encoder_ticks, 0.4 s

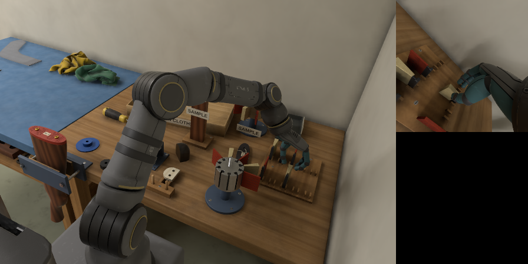R joints -6 33 -36 84 -19 54 76, 497 -265 77, 0 0 -100, -1 -100 0, 24, tips 13 21 104, 17 57 105, 3 58 105. Torso joints 442. Base. Camera -220 -282 636, 75 32 -58, 44 -90 6
1980,2428,1633,3008,1836,2660,2918,24,13,21,104,17,57,105,3,58,105,442,0,0,2048

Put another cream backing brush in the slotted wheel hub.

1982,2434,1635,3022,1839,2639,2925,17,13,25,104,17,52,105,3,54,105,442,0,0,2048
